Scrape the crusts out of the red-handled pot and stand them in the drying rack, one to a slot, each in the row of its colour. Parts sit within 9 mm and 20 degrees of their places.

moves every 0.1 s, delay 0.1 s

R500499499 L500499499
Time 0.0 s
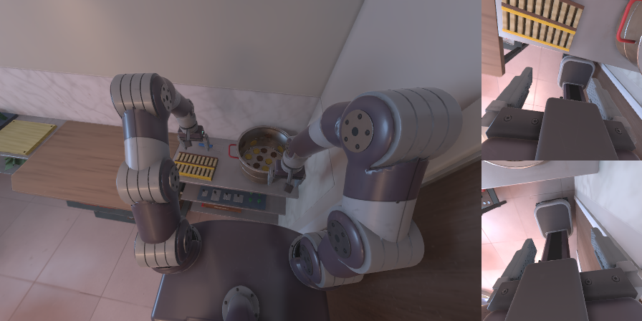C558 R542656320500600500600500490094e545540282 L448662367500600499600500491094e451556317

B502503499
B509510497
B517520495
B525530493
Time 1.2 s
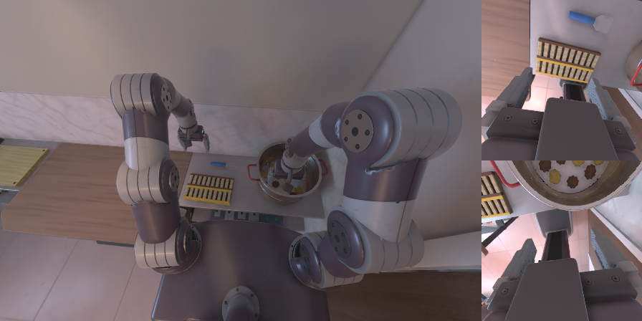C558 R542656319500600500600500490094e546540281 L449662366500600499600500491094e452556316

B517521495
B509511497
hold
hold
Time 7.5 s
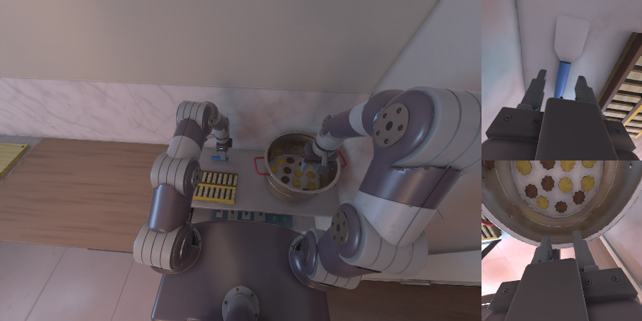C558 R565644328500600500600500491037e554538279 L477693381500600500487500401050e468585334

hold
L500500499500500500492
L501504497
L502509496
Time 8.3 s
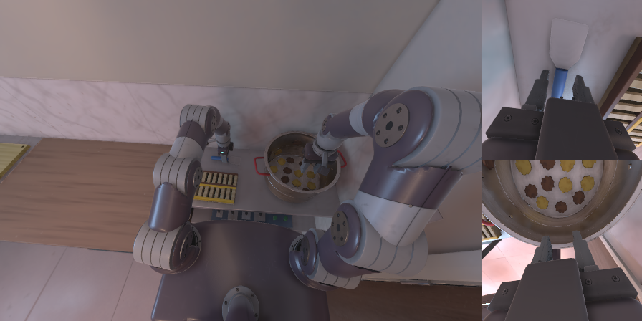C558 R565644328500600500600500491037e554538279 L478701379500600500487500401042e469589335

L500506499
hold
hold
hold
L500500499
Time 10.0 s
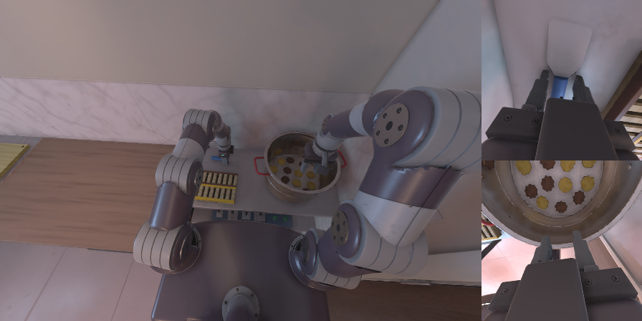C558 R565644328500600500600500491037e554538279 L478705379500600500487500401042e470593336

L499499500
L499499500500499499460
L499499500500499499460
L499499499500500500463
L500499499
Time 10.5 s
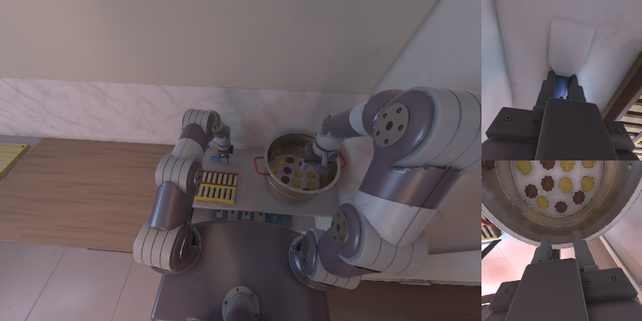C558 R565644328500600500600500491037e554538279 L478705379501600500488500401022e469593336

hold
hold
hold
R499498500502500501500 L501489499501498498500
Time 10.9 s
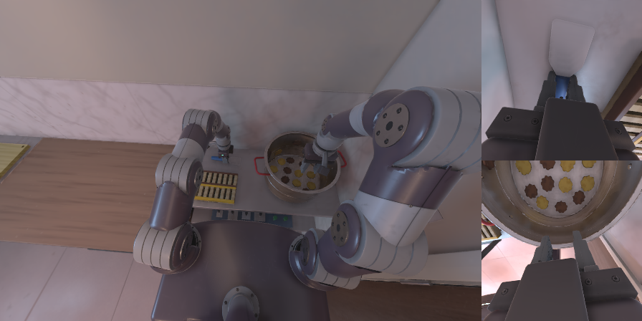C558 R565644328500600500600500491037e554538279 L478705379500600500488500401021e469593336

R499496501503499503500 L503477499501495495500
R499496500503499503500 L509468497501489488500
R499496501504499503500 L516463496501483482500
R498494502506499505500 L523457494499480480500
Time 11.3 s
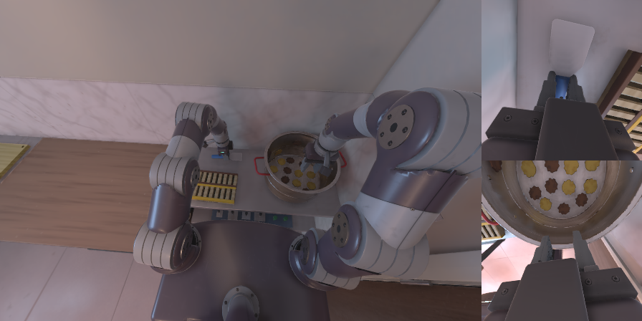C558 R565643328496600505600505492037e554538277 L483693378516599503504503400021e466582333

R497492503507498507500 L529453491497479480500
R497492504508498508500 L534453489496479481500
R498491504509498508500 L537454488494479482500
R498490504509498508500 L538456486492479482500
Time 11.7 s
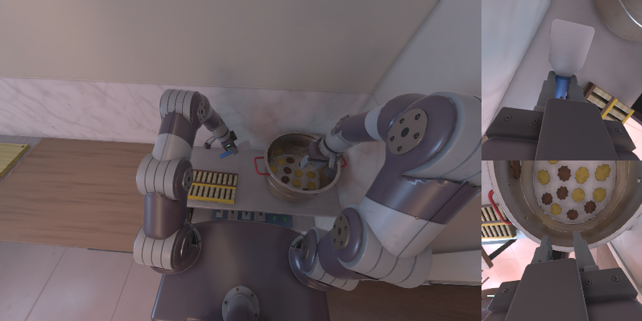C558 R564639331483597518598518497037e555537273 L498671374543590508538490408021e465568325

R497490505510497509500 L539457485490478482500
R496490505510497509500 L539460484488478482500
R496489505510498509500 L539463484486477482500
R497489505510498508500 L538468484484477483500
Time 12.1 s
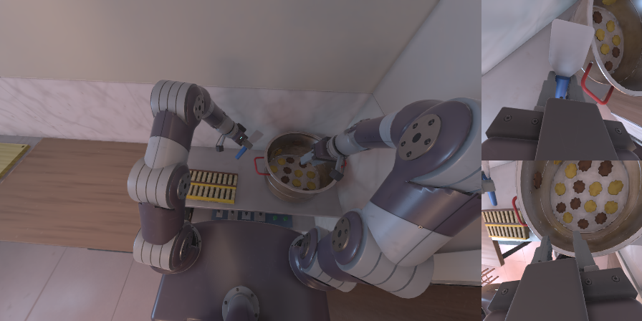C558 R562636333471591529596529503037e556537270 L513656368559580510559466426021e467559317

R498490504510498508500 L535472483483477484500
R497490504509498507500 L533477484482478485500
R497490503508498507500 L531482484480479485500
R498493502506499506500 L528486485479480485500
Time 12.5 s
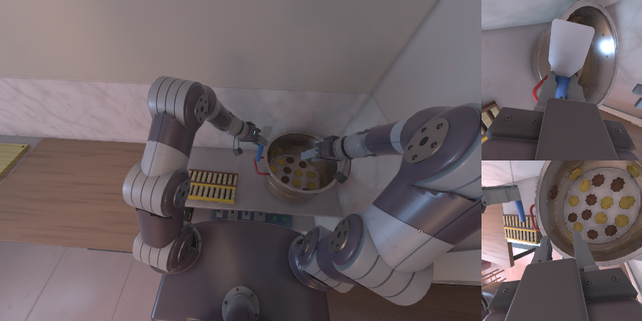C558 R562632335460583540592539511037e558537269 L528647362571569512567437462021e471555312

R498495502505499504500 L525489486478480486500
R498495501504499503500 L524493486477480487500
R498495500503499502500 L522496486477481488500
R499497500502500501500 L519498488476482489500
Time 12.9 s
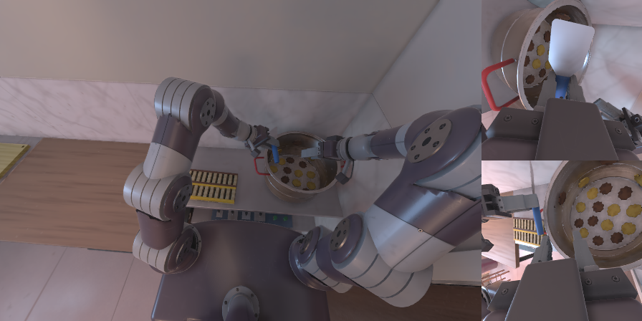C558 R561630336456578544589542515037e558537268 L538644356580559514559419506021e475555310

L518500488475483489500
L516502489475483489500
L515503489475484489500
L514504489475484489500
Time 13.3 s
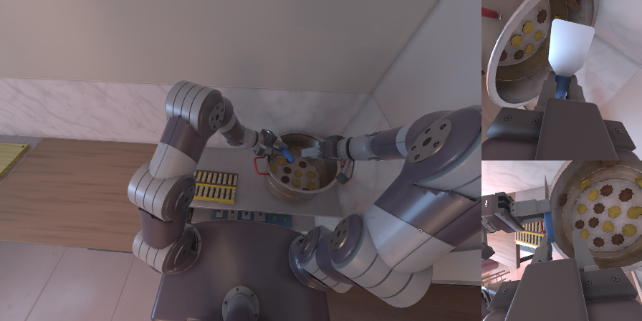C558 R561630336456578545589542515037e558537268 L546645352585551514539423550021e479557310

L513505490475485490500
L511506491475486491500
L509505492477488492500
L506504493482491494500
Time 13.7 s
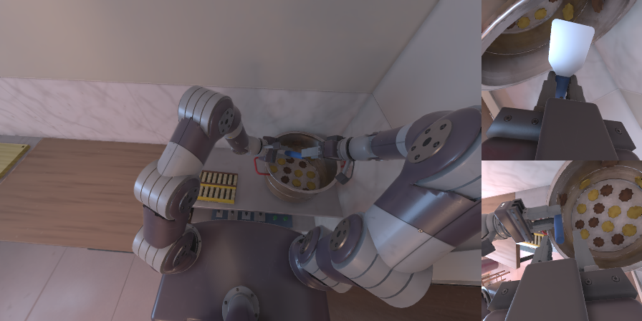C558 R561630336456578545589542515037e558537268 L551647348588545515515444582021e483561312

L504503495488494496500
L502501497494497497500
hold
hold
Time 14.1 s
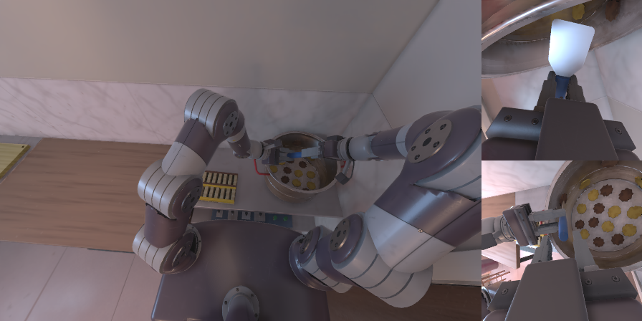C558 R561630336456578545589542515037e558537268 L553649347589543514508454588021e484562312

R495505502
R492511505
R490515508
R488518509
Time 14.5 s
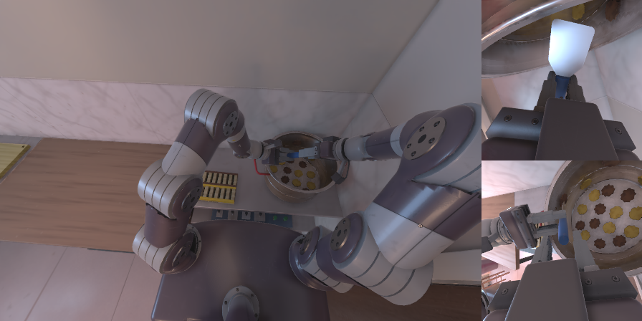C558 R559634339456578545589542515037e559539272 L553649347589543514508453588021e484562312

R487518510
R488518510
R489516508
R491512506
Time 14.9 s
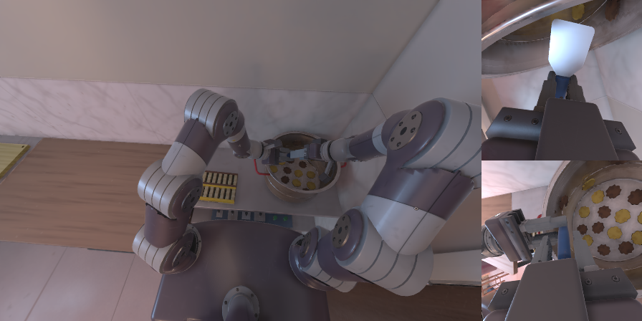C558 R554642343456578545589543515037e561543279 L553649347589543514508453588021e484562312

R495506503
hold
hold
R499499499500500500462
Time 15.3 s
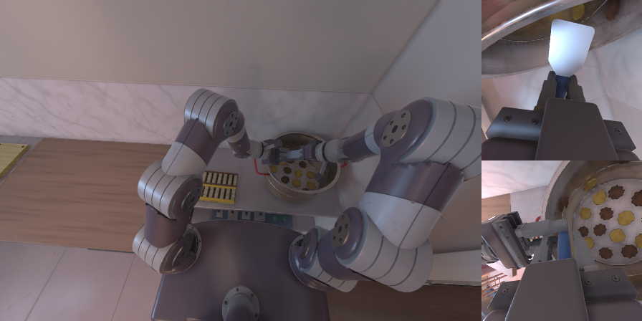C558 R553644344456577545589543515037e561544281 L553649347589543514508453588021e484562312

hold
hold
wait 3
L499499499500500500500
hold
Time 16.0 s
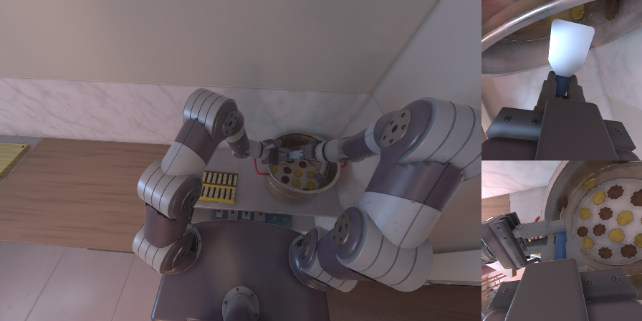C558 R553644345456578545589542514017e561544281 L552648347589543514508453588021e484562312

hold
hold
L499499499
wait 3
L500499499500500500521
hold
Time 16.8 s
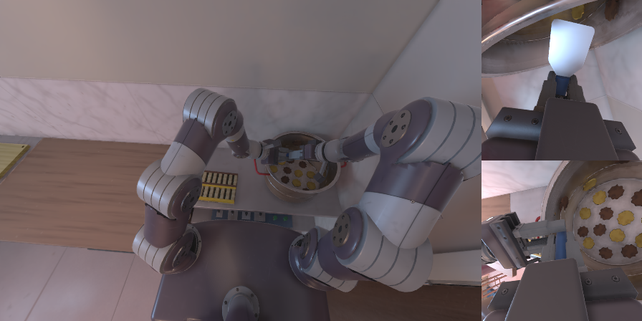C558 R553644345456578545589543515017e561544281 L552648347589543514508453588027e484562312

hold
hold
L497499499
L491497498502501502500
L484495497506503505500
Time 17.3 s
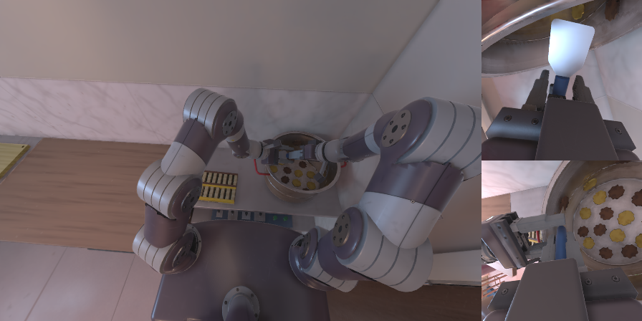C558 R553644345456578545589543515017e561544281 L551648347589543514509453588042e483561312

L480495496511507510500
R499499499500501500500 L477497496515511514500
R500502501497504501500 L472500496518514517500
R502506504493507502500 L468504497519516518500
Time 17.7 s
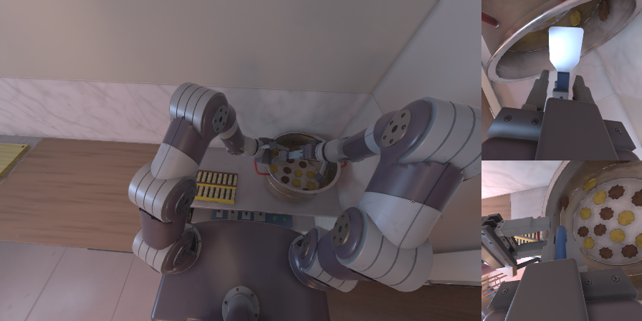C558 R553644345456578545589543513017e561544282 L542647346583555513527441576042e477554308

R503510506488513504500 L466508498518517518500
R504513508484518504500 L467512499517518518500
R505516509482521504500 L467515499516519518500
R506516509481522504500 L467516499514520518500
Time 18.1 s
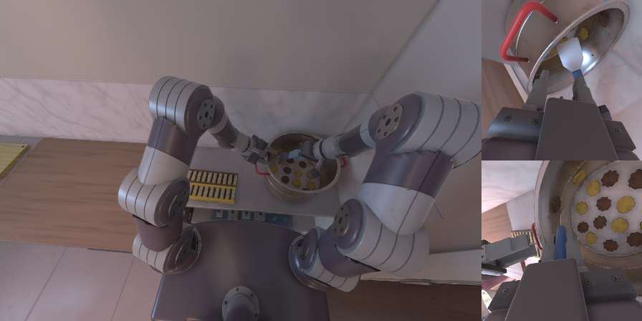C558 R555650348460584538586548485017e562546289 L529651345569571510560435547042e473551306

R506516509481524503500 L468516499512520517500
R506516509482525502500 L471515500511519515500
R505515509483525501500 L477512500508514512500
R506514509483525500500 L484509499504509508500
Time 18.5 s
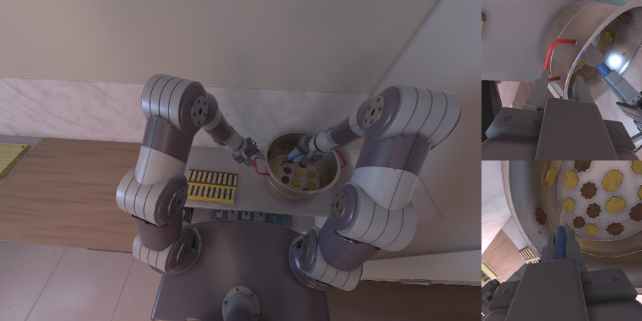C558 R558658353468592524568540439017e563550299 L515658346553585506584447514042e471551307

R506514509483526500500 L492505498502505505500
R505514508484527499500 L497501499
R505513507485527498500
R505512506485527497500
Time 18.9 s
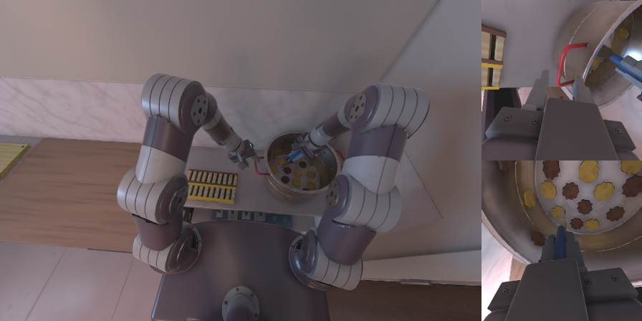C558 R560664356475596513543523413017e562556307 L513660346549587506586450509042e471551307

R504511506486527496500
R504511506486527495500
R504511504487528494500
R503510503488528493500
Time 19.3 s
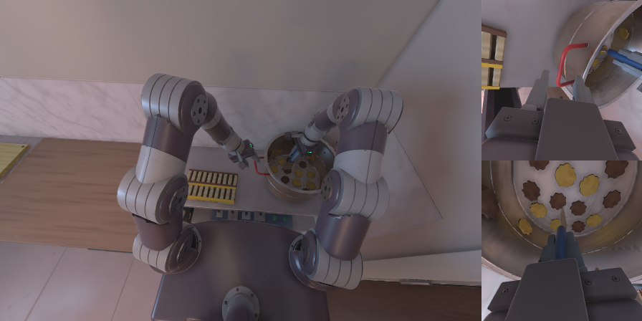C558 R563669359484599499505500400017e561563314 L513660346549587506586451510042e471551307

R503507501489526492500
R502506500490523492500
R501505499493517494500
R500504499496511496500
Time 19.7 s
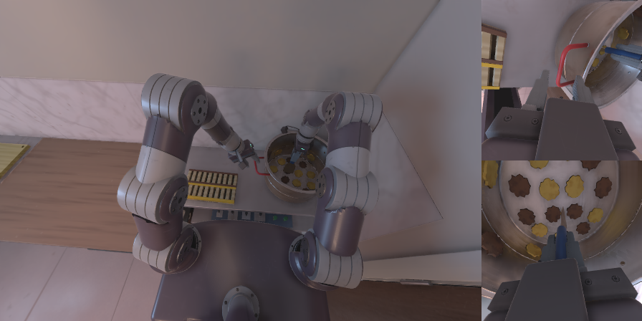C558 R564673360492599487468486406017e559568318 L513660345549587506586450510042e471551307

R500502499499506498500
hold
R499498499500500500500
R499498499
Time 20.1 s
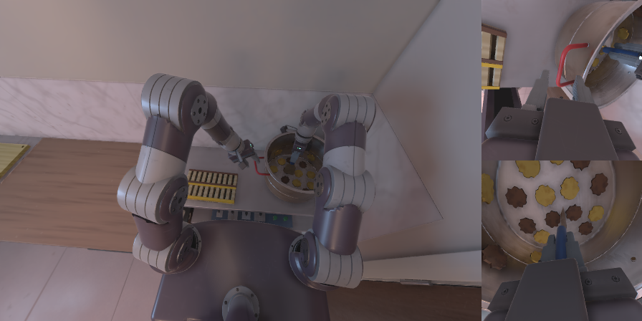C558 R564674360494599486461485409017e558569319 L513660345549587506586450510042e471551307

hold
L500501499
L503507499
L506513499
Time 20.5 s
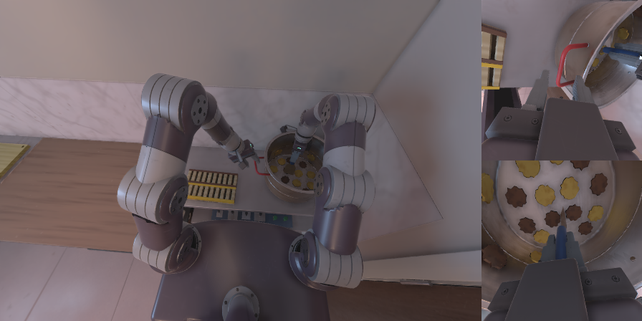C558 R564674360494599486461484409017e558569319 L513661346549587506586450510042e472552308

L509517500
L510518500
L508517500
L506513500
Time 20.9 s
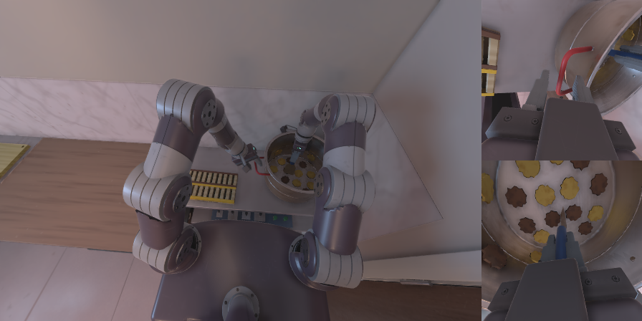C558 R564674360494599486461484409017e558569319 L517668346549587505586451510042e475558312

L503507499
hold
hold
L499499499500500500460
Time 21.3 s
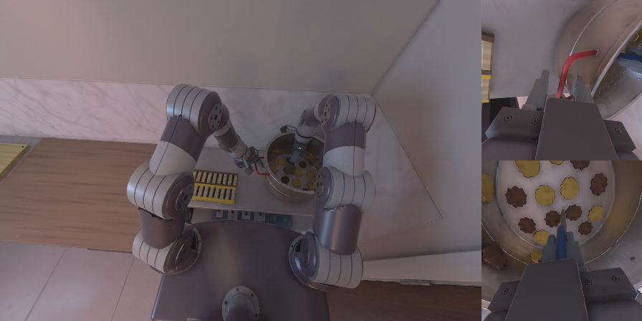C558 R564674360494599486461484409017e558569319 L518671346549587506586450510042e476559312

L499499499500500500460
L500499499500500499469
hold
hold
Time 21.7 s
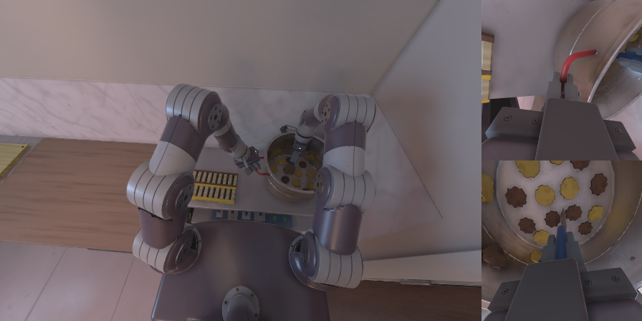C558 R564674360494599486461484409017e558569319 L518671346550587506586450509009e476559313

hold
R499500499 L499500499
R498501500501500502500
R497503500501501503500
R498504500501501502500
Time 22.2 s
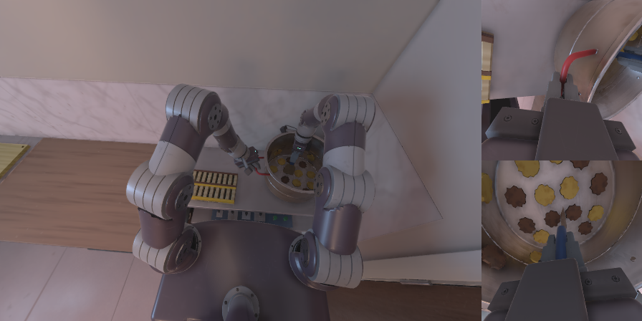C558 R564675360492599486461484409017e559569319 L518671346550586506586450508009e476560313

R499505499501500501500
R499505499
R499504499
R499504499
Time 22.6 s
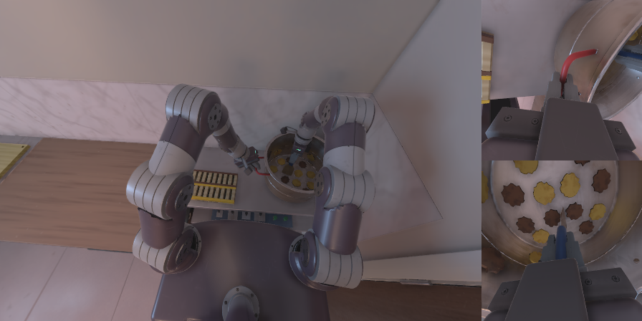C558 R563677360491599487461484409017e559571320 L518671346550586506586450508009e476560313

R499505499
R500505499
R500504499
R500504499
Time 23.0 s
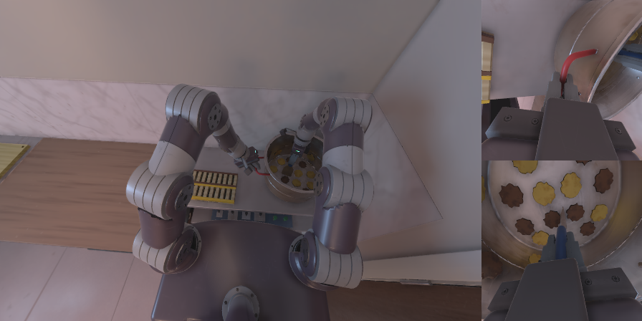C558 R563680360491599487461484409017e559572321 L518671346550586506586450508009e476560313

R499499499 L499499499500500500500
hold
hold
hold
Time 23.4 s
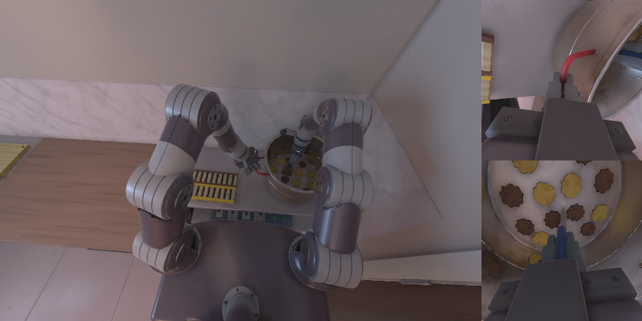C558 R563680360491599487461484409017e559572321 L518671346550586506586450508009e476559312

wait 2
R499500499 L500499499
R499501498
R497502494
R496502490
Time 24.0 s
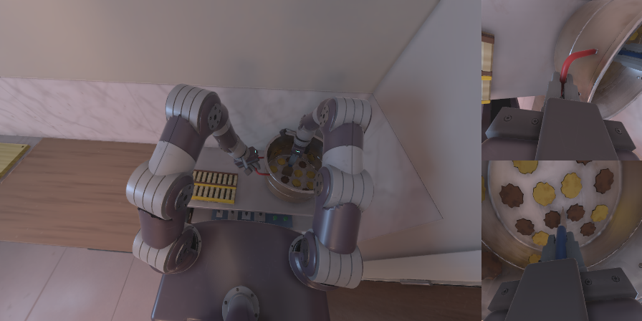C558 R563680360491599487461485409017e559572321 L518671346550586506586450508009e476560313

R495502489
R495502489
R497502492
hold
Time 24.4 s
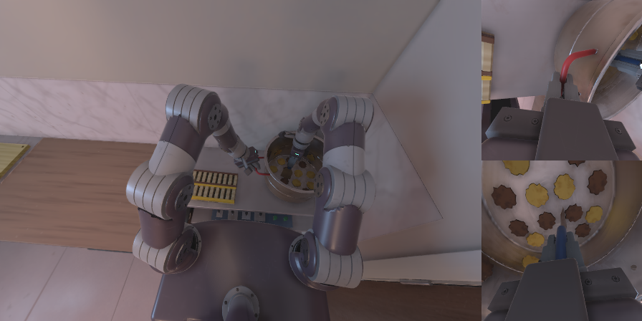C558 R561680356491599487461485409017e558570319 L518671346550586506586450508009e476560313

hold
hold
R501492496500495500500
R503484494500488500500
R506486492500479500500
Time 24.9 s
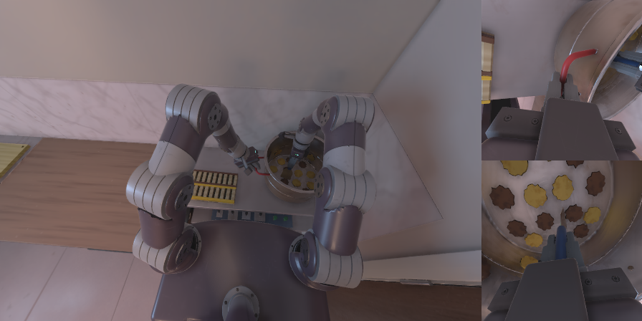C558 R562677355492599487466485407017e558567317 L518671346550586506586450508009e476559312

R508494488499473500500
R509498487499470500500
R509499487500469500500
R509499486500470500500
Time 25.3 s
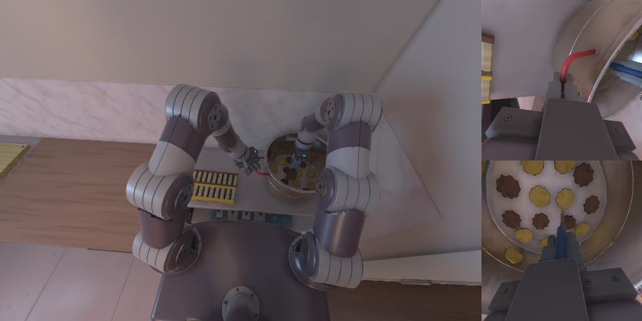C558 R565675351497599484506484401017e558565316 L518671346550586506586450508009e476559312

R510499485500470500500
R510499484500470500500
R510499483500470499500
R511499483500470499500
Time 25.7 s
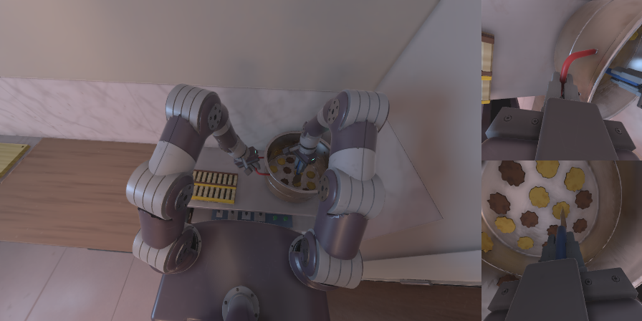C558 R569675344504599485549485414017e559561313 L518671346550586506586450508009e476560313

R510499484500472500500
R506499489499483500500
R502499496
R500499499500499500500
